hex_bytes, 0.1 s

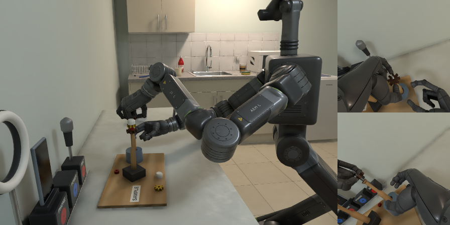R -119 359 917, -46 21 -86, -88 0 47, 42, tips 15 18 124, 24 75 125, 6 75 125, -10 40 67, -22 39 60. L -142 272 872, -8 93 36, 98 0 21, 19, tips 17 -23 107, 18 -69 108, 6 -45 63, -10 -43 56, -22 -42 51. Base. Camera 453, 0 27 96, 100 1 0

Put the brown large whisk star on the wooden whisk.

8008008008008008008F88008008008008008008008008008008008008008008007F27FC819800800800F74800800800800800800800800800800800800800800800800800800
